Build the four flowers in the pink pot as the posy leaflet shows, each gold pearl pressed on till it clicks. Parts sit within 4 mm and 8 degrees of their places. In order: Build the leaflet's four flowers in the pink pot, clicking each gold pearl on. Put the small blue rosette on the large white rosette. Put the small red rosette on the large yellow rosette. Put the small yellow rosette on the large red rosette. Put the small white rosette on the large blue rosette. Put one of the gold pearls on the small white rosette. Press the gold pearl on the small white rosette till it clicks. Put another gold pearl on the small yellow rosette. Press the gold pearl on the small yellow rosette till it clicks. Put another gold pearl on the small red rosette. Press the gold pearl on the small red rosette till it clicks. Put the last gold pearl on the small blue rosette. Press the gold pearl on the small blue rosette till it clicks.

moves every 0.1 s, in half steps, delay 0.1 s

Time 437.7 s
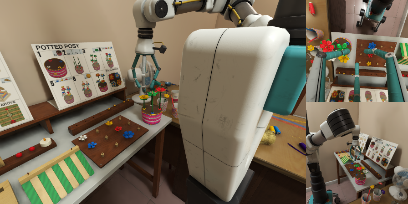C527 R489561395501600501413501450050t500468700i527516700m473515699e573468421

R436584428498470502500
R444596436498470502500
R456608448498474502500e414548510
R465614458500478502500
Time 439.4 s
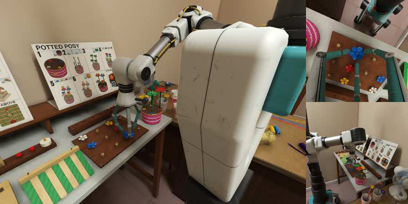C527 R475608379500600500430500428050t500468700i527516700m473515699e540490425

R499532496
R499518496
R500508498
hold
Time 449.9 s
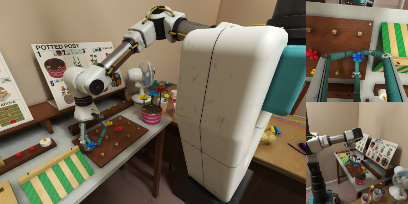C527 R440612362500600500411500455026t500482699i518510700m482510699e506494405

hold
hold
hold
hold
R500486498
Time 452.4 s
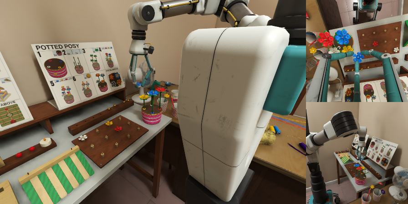C527 R488559415499600500402499480026t500482700i517510700m482510699e578471423

R582488589e590532501
R571506577
R556516560
R534516536502500500500
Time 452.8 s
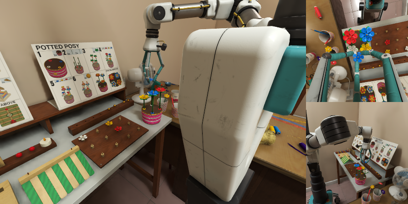C527 R501560430500600500402499480026t500482700i517510700m482510699e592477423

hold
hold
hold
hold
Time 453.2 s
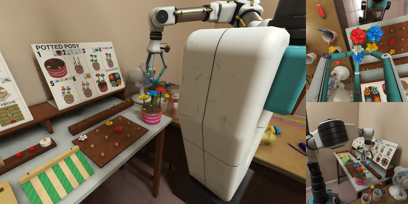C527 R503561432499600500402500480026t500482700i517510700m482510699e594478423

R498520498
R498542500
R496560501
R498564500500502500500e496522509
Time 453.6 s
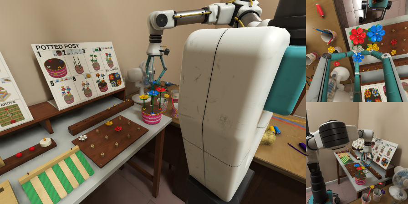C527 R503567432500600500402500480026t500482700i517510700m482510699e593481424

R499556496
R499544496
R499532496
R501524496
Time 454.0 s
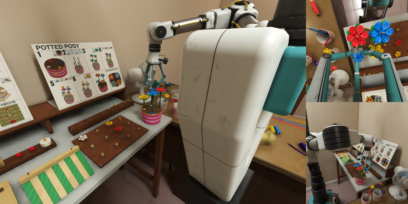C527 R502576432500600500402500481026t500482700i517510700m482510699e592483425

hold
R499504496
hold
hold
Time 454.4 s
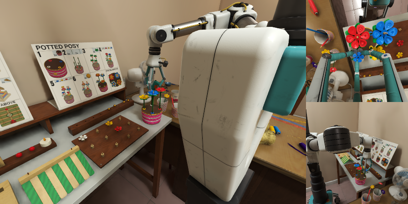C527 R502578432500600500402500481026t500482700i517510700m482510699e592484426

hold
Rt500495499i506503499m494503500
Rt500496499i505503499
Rt500494500i506504500
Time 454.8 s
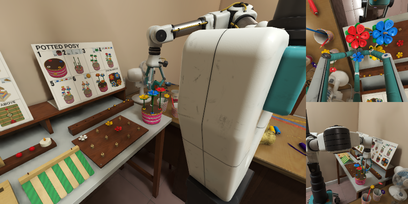C527 R502578432500600500402500481033t500479699i520512699m479512699e592484426

Rt500492501i508505501m495503501
Ri503502501m498501501
Rt500497500i500500501m500501500
Rt500501500i497498500m502499500
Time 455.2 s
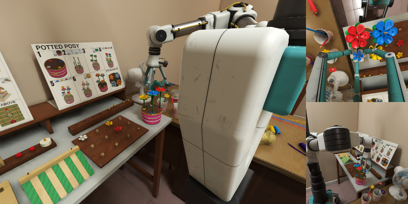C527 R502578432500600500402500481045t500472700i526515700m475514700e592484426

hold
hold
hold
hold
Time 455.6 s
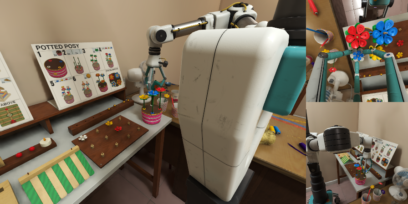C527 R502578432500600500402500481041t500473699i524514700m477513700e592484426

R497462495
R492430489
R471412469500502500500e483460489
R450424445500504500500e457452491
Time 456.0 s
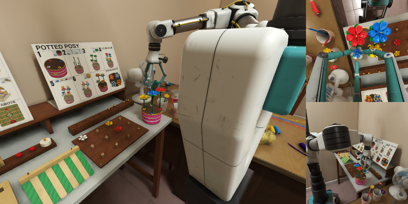C527 R501569431499600500402499481041t500473699i524513700m477513700e591481425

R427450425500504500500e427452493
R415478416500506500500
R410504411500508500500
R412524412500508500500e397484497
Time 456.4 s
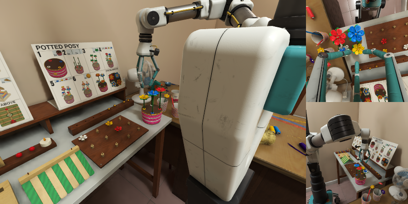C527 R487564418500600501401500485041t500473699i524513700m477513700e577473423

R414540414500508500500e399492497
R418552419498510500500e399502495
R424564422498510502500e401514494
R430574429498510502500
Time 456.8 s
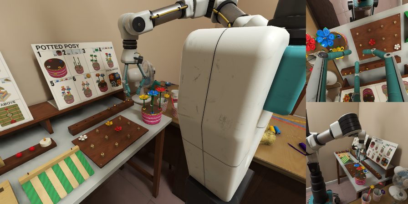C527 R473572404500600500400501490041t500473699i524513700m477513700e558472422

R437586434500508502500
R445596442500506502500
R453606453500504502500e422552498
R464608463500504502500e432554498
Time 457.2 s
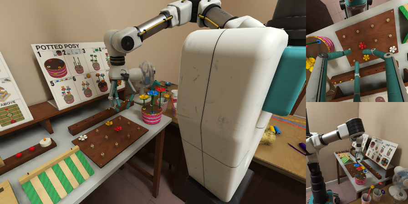C527 R463588394500600500400501495041t500473699i524513700m477513700e541478421

R479602476e451554502
R488586484e468548505
R496554493
R499524496
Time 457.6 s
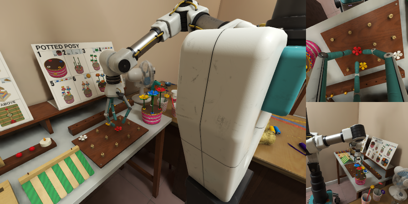C527 R460604391500600501400500496041t500473699i524513700m477513700e533486421

hold
hold
R500498498
hold
R500508498
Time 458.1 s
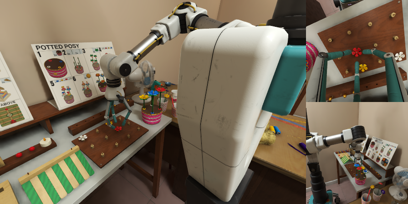C527 R459605391500600501400500496041t500473699i524513700m477513700e533487421

R502526498500502500500
R502538498
R502536498
R500526498
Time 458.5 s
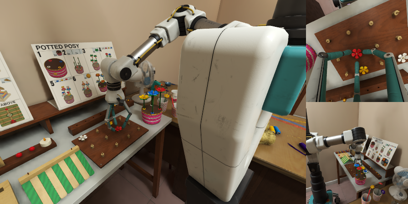C527 R460611391500600500400500497041t500473699i524513700m477513700e532490422

hold
hold
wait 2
Rt500506500i494496500m506496500
hold
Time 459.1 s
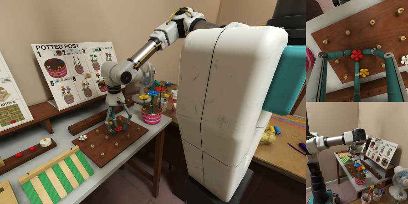C527 R460612391500600500400500497041t500473699i524513700m477513700e532492422

Rt500505500i495497500m507496500
Rt500502500
hold
hold
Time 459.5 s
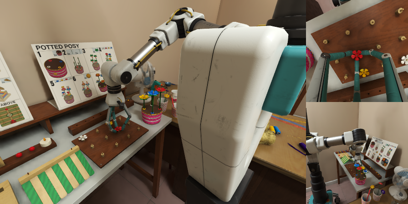C527 R460612391500600500400500497026t500480699i518510700m485509700e532492422

hold
hold
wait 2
R502484498
R502468498
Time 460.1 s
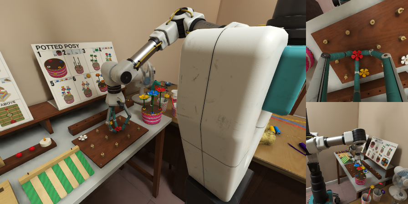C527 R460612391500600500400500497025t500480699i518510700m485508700e532491422

R502440498500494500500e518466498
R506418501500488500500e530450498
R512398510500478500500
R522390518500468500500
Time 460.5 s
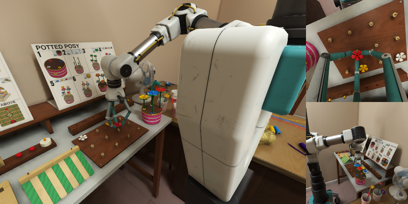C527 R460602392499600500400499492025t500480699i518510700m485508700e537484421

R530396528500460498500
R538408533500456498500
R543420540500454498500e571472508
R551428547500456500500
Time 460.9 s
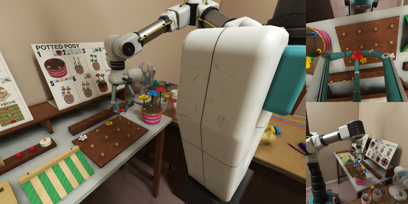C527 R465585397499600500405499469025t500480699i518510700m485508700e549477423

R561432559502458500500
R572440569502462498500
R572452569502472498500
R563466558500482498500e581504505
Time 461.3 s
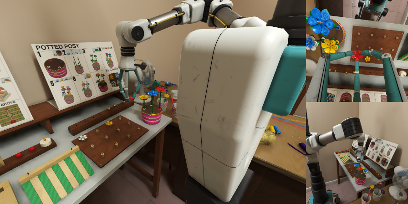C527 R476574408499600500415499447025t500480699i518510700m485508700e566476425

R540480536
hold
hold
hold
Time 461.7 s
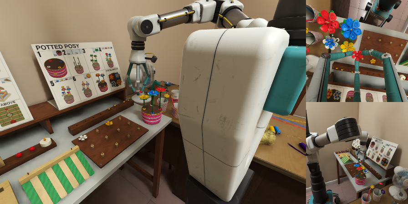C527 R483571414499600500418499442025t500480699i518510700m485508700e572476425

hold
hold
R515500511
R528504525
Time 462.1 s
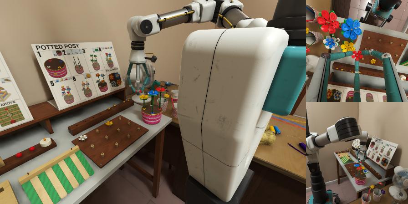C527 R483571414500600500418500442025t500480699i518510700m485508700e572476425

R538510533500502500500
R535516531
R523522520502502500500
R510524508502502500500
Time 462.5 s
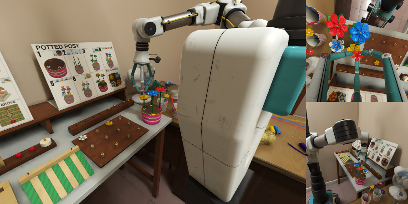C527 R489573420500600500418499443025t500480699i518510700m485508700e579479426

R502524500
R500520498
Re500504502
hold
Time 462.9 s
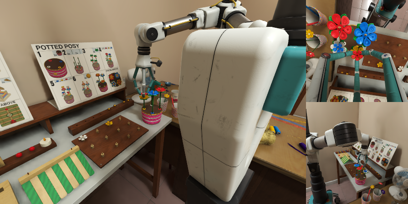C527 R490577421500600500417500444025t500480699i518510700m485508700e578481427

R499498496
hold
hold
hold
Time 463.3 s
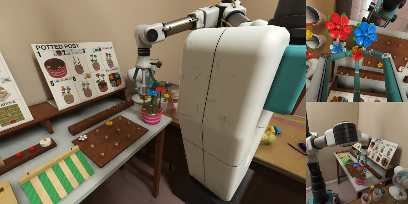C527 R490578421500600500417500444025t500480699i518510700m485508700e578481427

Rt500494500i506504500m494503500
hold
Rt500493500i506504500m494503500
Rt500493500i507504500m494504500
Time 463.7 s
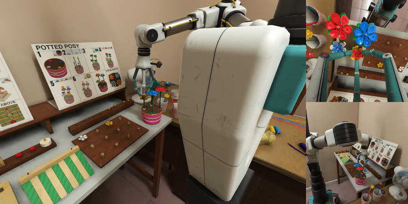C527 R490577421500600500417500444035t500475699i522513699m481510699e578481427

Rt500496500i503502500m495504500
Rt500501500i499500500m498502500
Ri497498500
Rm501499500
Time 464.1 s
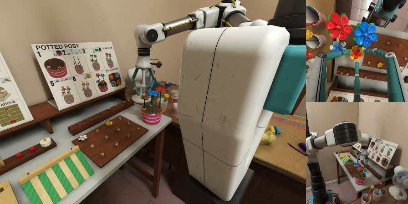C527 R490578421500600500417500444044t500472699i525515699m476514700e578481427

Rt500501500
hold
hold
R488472492500502500500
R472452485500506500500
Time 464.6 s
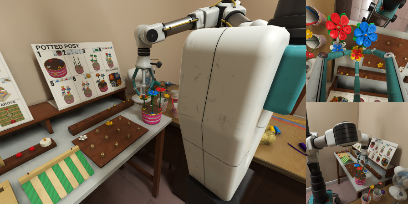C527 R490577421500600500417500444041t500473699i523513699m477513700e578480427

R439460472500512500500e445472491
R412490459500518500500e410480492
R394518451500526500500e386492491
R389536450500532500500e381504490
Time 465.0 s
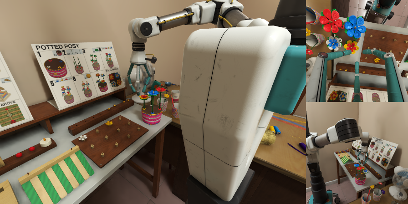C527 R479573416500600500413500450041t500473699i523513699m477513700e564476425

R396546450500538500500e385514487
R400554454500540502500e390520484
R405564459500540502500e396530483
R412572461500536502500e400536480
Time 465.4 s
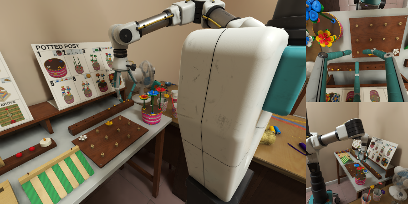C527 R461581408501600500404501471041t500473699i523513699m477513700e543479422

R421584464500530502500e408548482
R434592467500524502500e417554483
R454592477500516502500
R473580487500510502500
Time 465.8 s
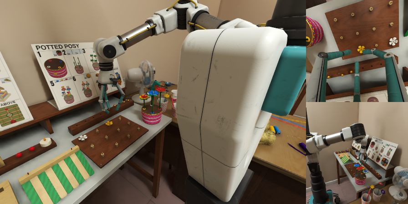C527 R447596403501600500401501488041t500473699i523513699m477513700e528487418

R489550494
R497524496
hold
hold
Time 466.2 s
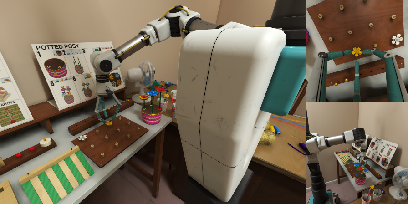C527 R445605402500600500400500492041t500473699i523513699m477513700e526491418

hold
R502516498
R502532498
R501540496
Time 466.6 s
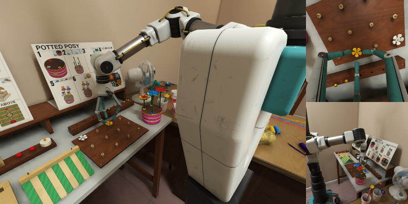C527 R445607402500600500400500491041t500473699i523513699m477513700e526491419

R499532496e492516500
R501518496
hold
R500500498
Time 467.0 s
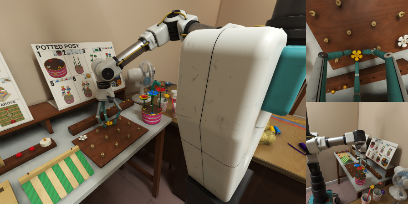C527 R445612402500600500400500491041t500473699i523513699m477513700e524494418

hold
R500498498
hold
Rt500506500i494497500m506497500
hold
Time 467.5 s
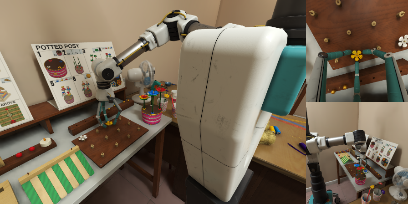C527 R445612402500600500400500491038t500475699i522513699m478513700e524495418

Rt500505500i495497500m506497500
Rt500502500m504498500
hold
hold
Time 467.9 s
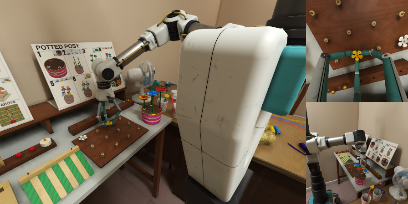C527 R445612402500600500400500491026t500480699i517510699m484509700e524494418

hold
hold
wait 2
R500484498
R502466498
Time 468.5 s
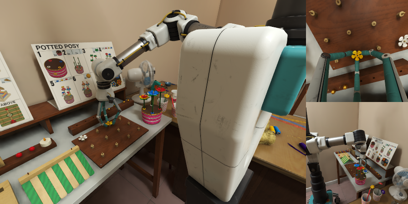C527 R445612402500600500400500491026t500480699i517510699m485509700e524494419

R504438499500496500500
R512416499500492500500
R528398504500486500500e551442508
R547388511500482500500e570436512
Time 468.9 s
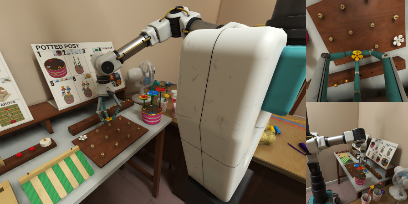C527 R446601402500600500401500489026t500480699i517510699m485509700e529487419

R565388517500474500500e585440515
R580394520500470500500e598450518
R593404523500464498500e608460518
R600412526502462498500e616468516
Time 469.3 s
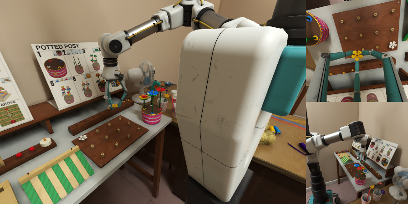C527 R456585405499600500403499476026t500480699i517510699m485509700e541479421

R606422529502462498500e619478514
R611428530500464498500e627484510
R612434529500468498500e628492506
R617440531500474498500e629502501
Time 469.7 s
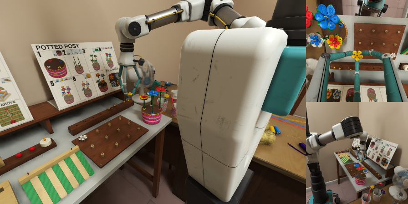C527 R474571410499600500411499455026t500480699i517510699m485509700e562474424

R619448532502480498500e632510497
R619456532500486498500e629520491
R608468528e616524488
R591480524
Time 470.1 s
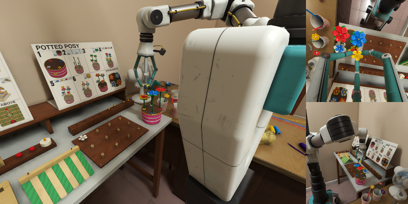C527 R497561417499600500418499443026t500480699i517510699m485509700e591476423

R558488512
R528494504
hold
R499498496502500498500
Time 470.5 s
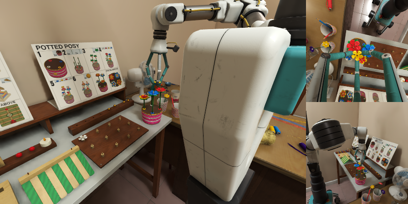C527 R507559420499600500418499442026t500480699i517510699m485509700e598478422

R497498496
hold
R508502498
R527510502500502500500
